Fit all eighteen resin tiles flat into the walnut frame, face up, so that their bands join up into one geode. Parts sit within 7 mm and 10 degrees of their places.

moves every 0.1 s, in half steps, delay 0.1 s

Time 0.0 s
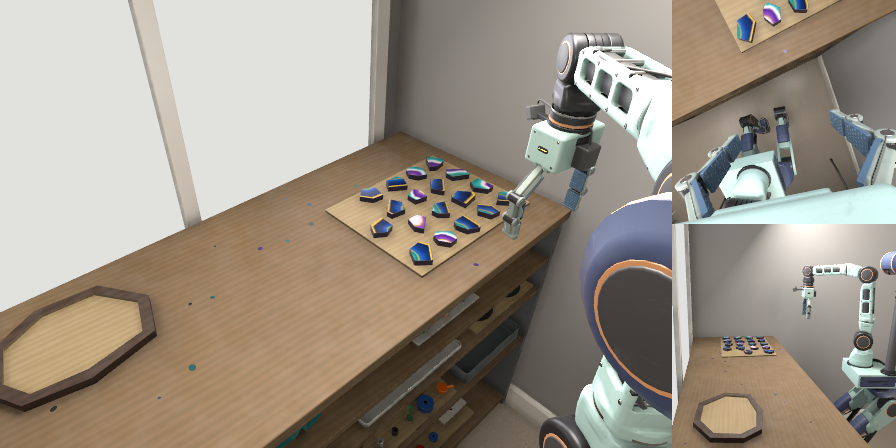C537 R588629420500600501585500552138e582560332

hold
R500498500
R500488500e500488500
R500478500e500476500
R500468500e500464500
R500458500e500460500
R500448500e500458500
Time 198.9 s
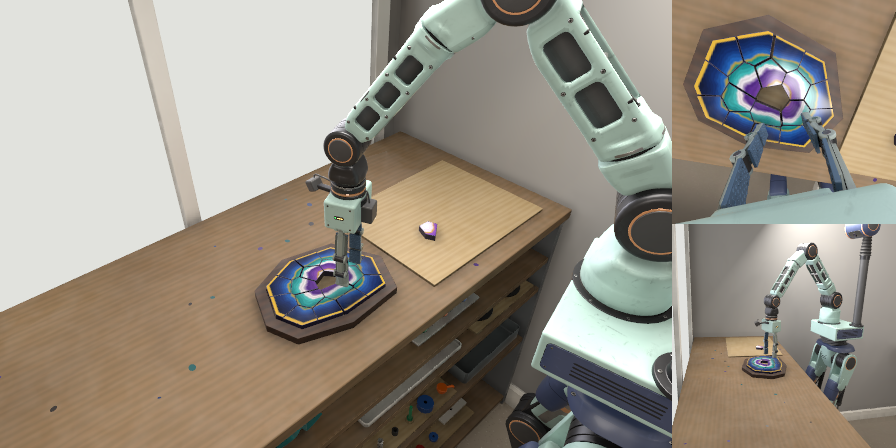C537 R508669440500600500538500592062e559534415

R594498587499506499500
R593500588500506500500
R594500587501506499500
R594500587501506499500
R596502588500506500500
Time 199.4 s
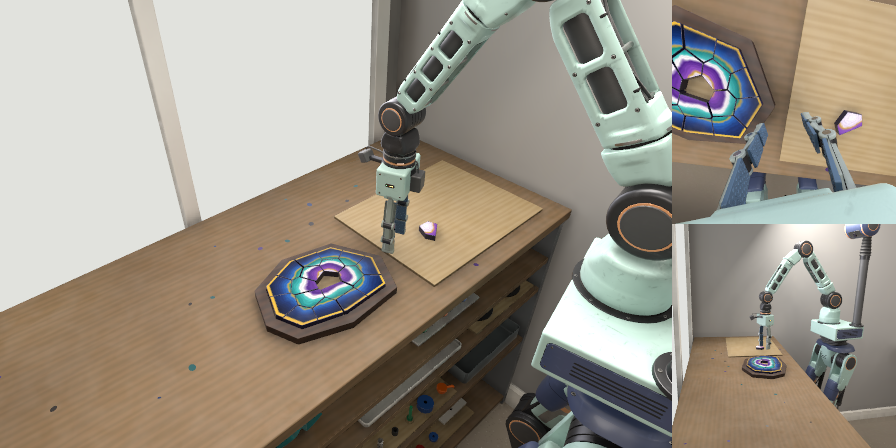C537 R533669464500600500543500590062e572530426

R593504588500506500500
R578512574
R558522555501502499500
R535524533501502499500
R516520515
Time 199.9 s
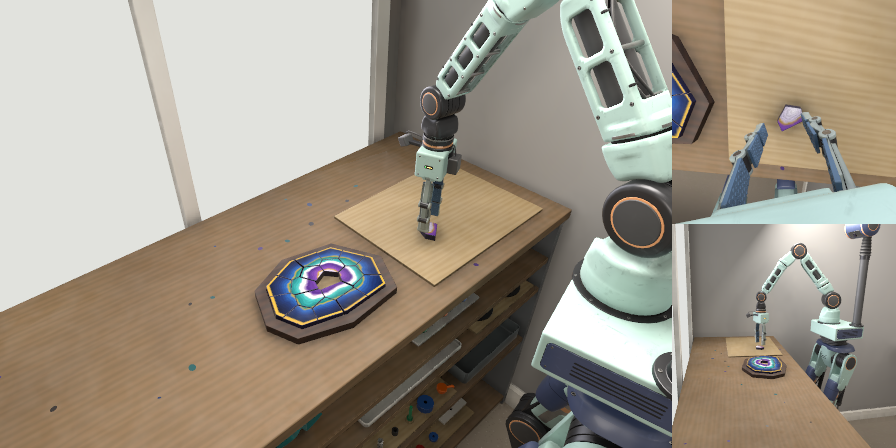C537 R554672483500600499547501589062e582532437

R504512504
hold
hold
R499500499
hold
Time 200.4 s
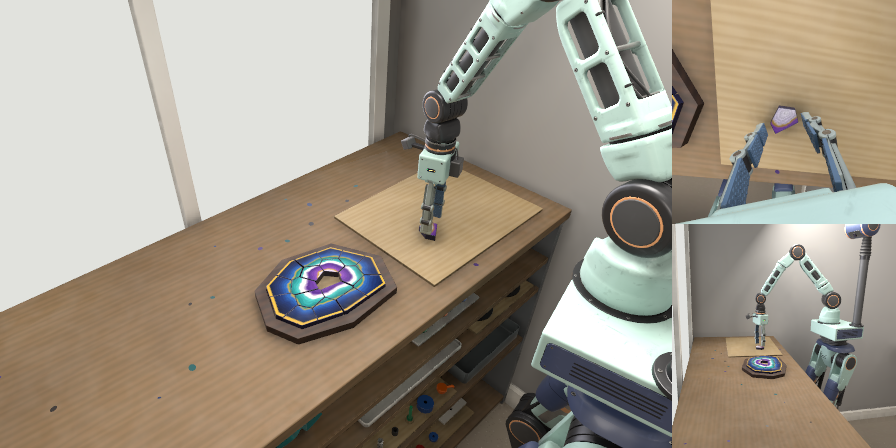C537 R555674484500600500547500588062e582534439

hold
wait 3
R499506501
R499514501
R499516501
R499516501
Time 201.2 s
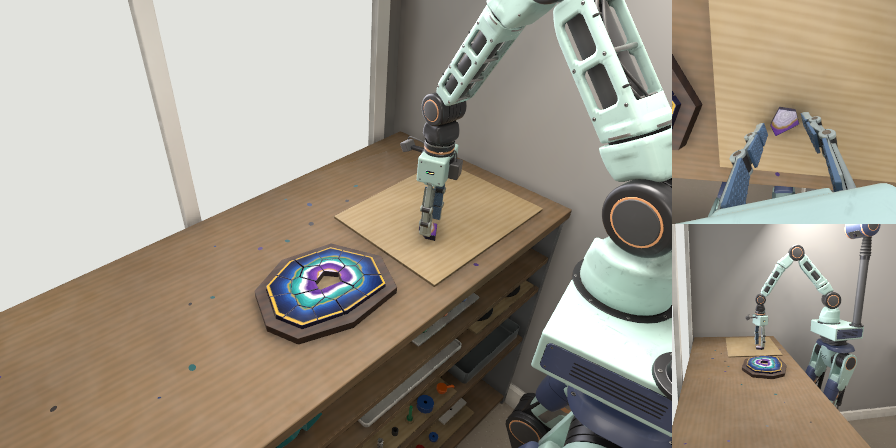C537 R555676484500600500547500588062e581534440

R500512500
R500508500
R500504500
hold
hold
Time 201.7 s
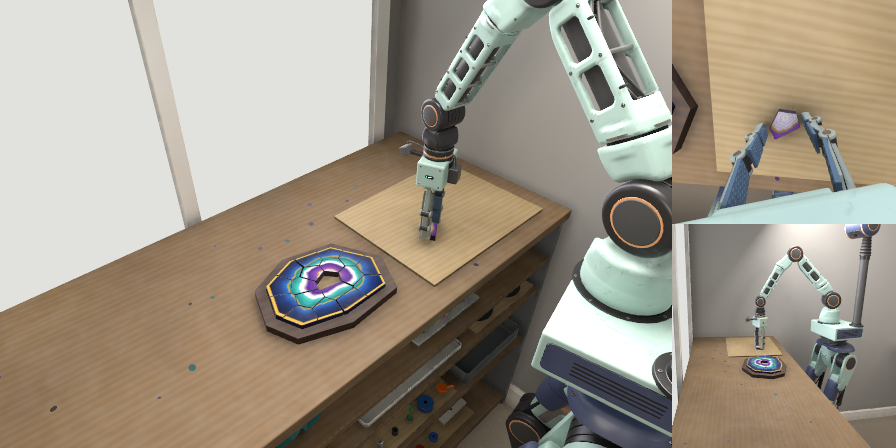C537 R555678484500600500547500588062e580536442

hold
R500500500500500500483
hold
hold
hold
hold
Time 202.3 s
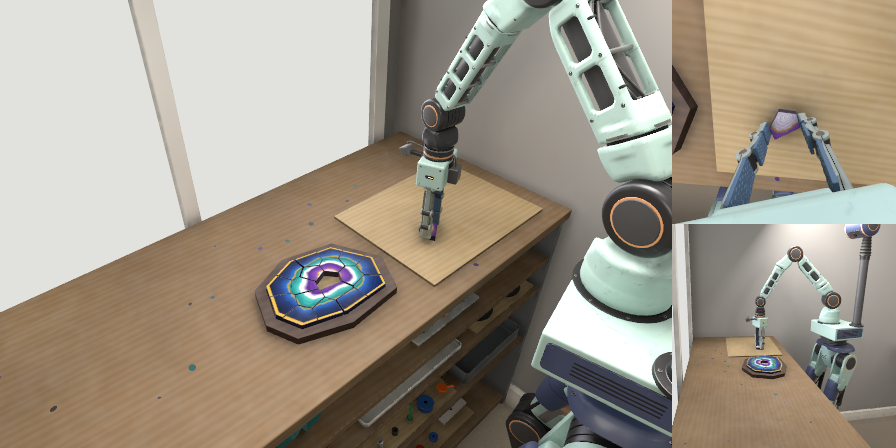C537 R555678484500600500547500588049e580536442

hold
R500488500500500500493
R499468499500500500504
R478454485500508500500
R445456459500520500500
R416468437499532499500
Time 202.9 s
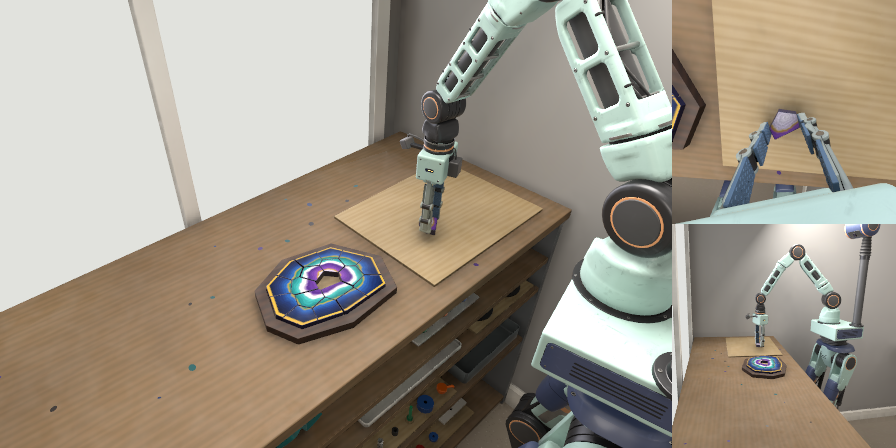C537 R553673483500600500549500587049e581533438

R402484426499540499500
R398496425500544500500
R398500425500546500500
R396500424500548500500
R397500422500548500500
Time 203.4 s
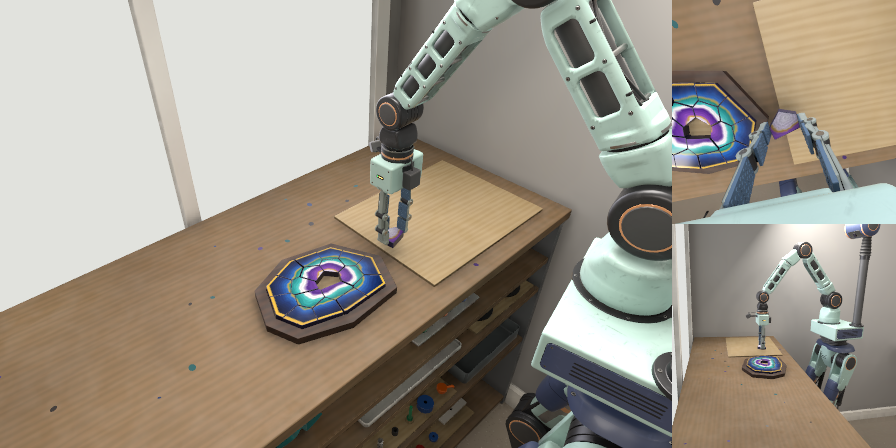C537 R528668464501600499577500564049e568532424

R398502425501544501500
R398504425501540501500
R411506435501530501500
R432512449499520501500
R458516469499510501500
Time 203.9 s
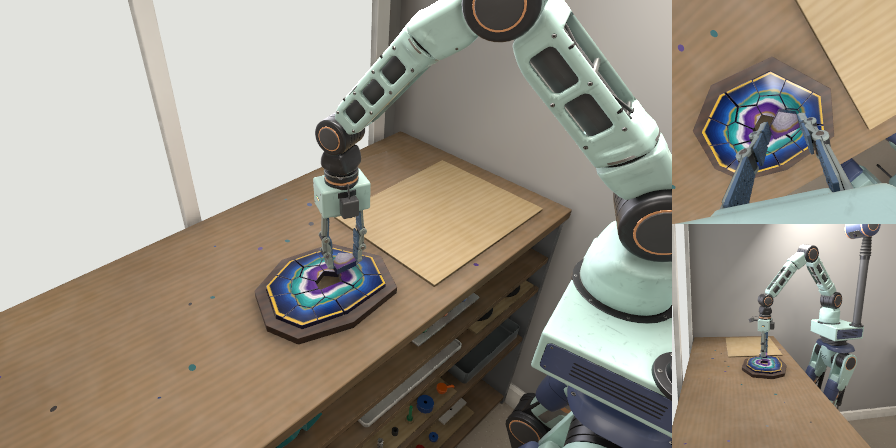C537 R501669444501600500595499531049e553537410

R481514488
R496510496
hold
hold
hold
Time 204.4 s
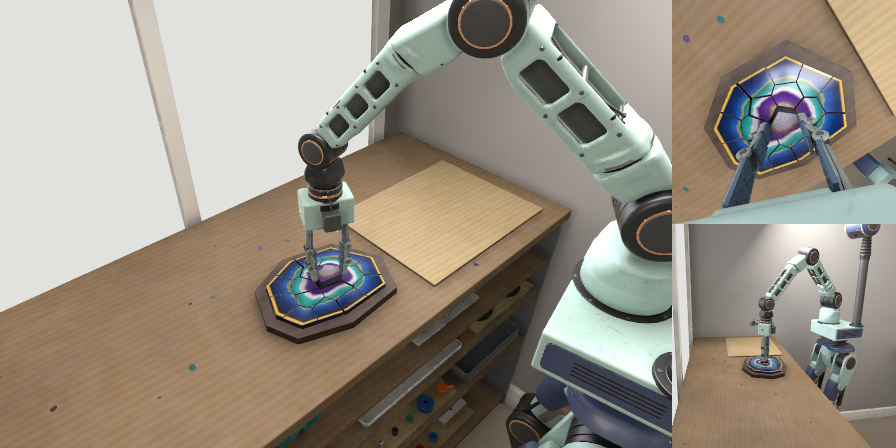C537 R495672439500600499596500527049e549540408

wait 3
R497502500
R496504502
R496506502
R499508501
R500510500
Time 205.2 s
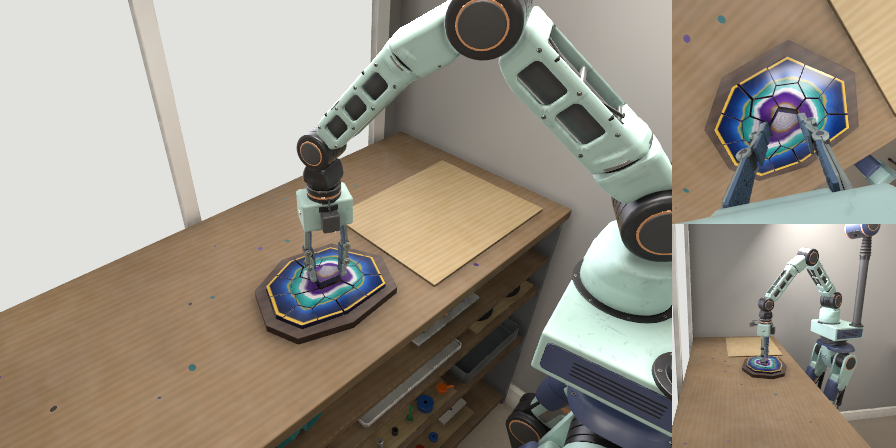C537 R494673440500600499596500527049e548541408

R500512500
R500510500
R499510501
hold
R500504500
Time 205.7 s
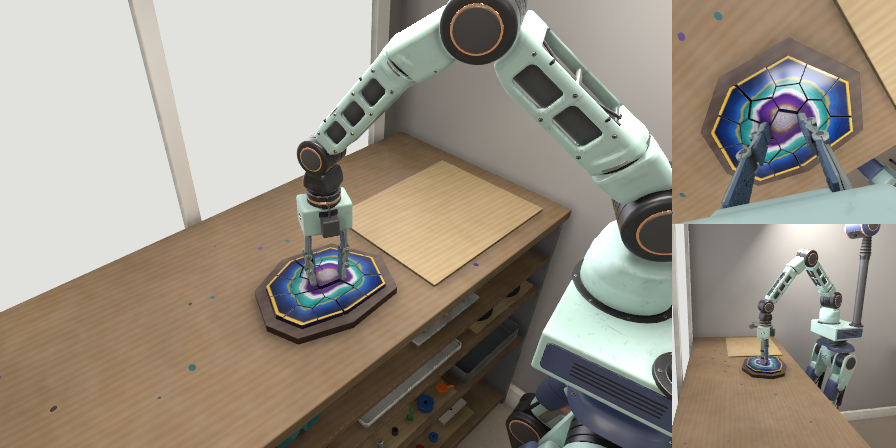C537 R494676440500600499596500527049e547543409

R500500500
hold
R500500500
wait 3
R500500500500500500510
R500500500500500500507
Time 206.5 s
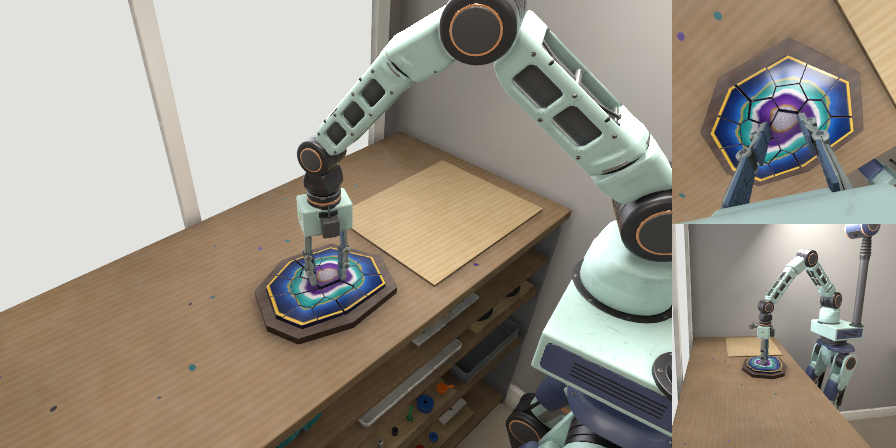C537 R494676440500600499596500527049e547543409

hold
hold
R500496500
R504480501500498500500
R511462503500490500500
